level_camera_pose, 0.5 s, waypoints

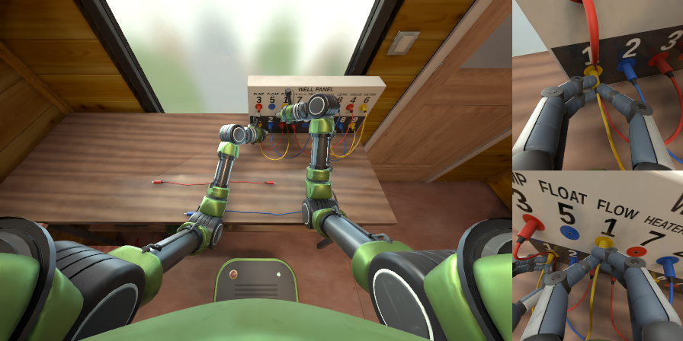R 124 467 625, -7 55 83, 94 -25 24, 0, tips 0 -5 144, 12 0 144, -12 8 146. L 13 571 624, 13 54 83, 96 14 -24, 0, tips 0 8 144, 12 -9 146, -12 -6 145. Base. Head 0 56. Camera 639, 0 83 56, 100 0 0
R531617406493555583594475524000t500500500i500500500m500500500 L503643406513554583596514476000t500500500i500500500m500500500 B500500500 E500500

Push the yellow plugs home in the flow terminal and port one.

R531617406493554584593474525001t500519490i500489494m500482492 L504643406514553584596514475000t500480489i500517492m500516492 B502500500
